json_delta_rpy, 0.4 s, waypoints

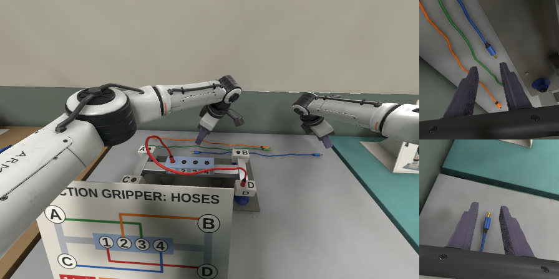R 610 -487 92, 6 -68 -73, -100 -9 0, 36. L 596 54 108, 19 36 -92, -93 38 -4, 37. Base. Head 2 43. Camera 153 3 515, 73 2 -68, 3 -100 0

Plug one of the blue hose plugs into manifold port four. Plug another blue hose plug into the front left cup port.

{"right": {"position": {"x": 1.2, "y": -0.7, "z": -4.2}, "rotation": {"roll": -1.5, "pitch": -0.1, "yaw": -1.0}}, "left": {"position": {"x": 14.0, "y": 18.6, "z": -22.2}, "rotation": {"roll": 4.3, "pitch": 0.9, "yaw": -4.1}}, "base": {"forward": -0.6, "left": 0.0, "turn_left": 0.0}}
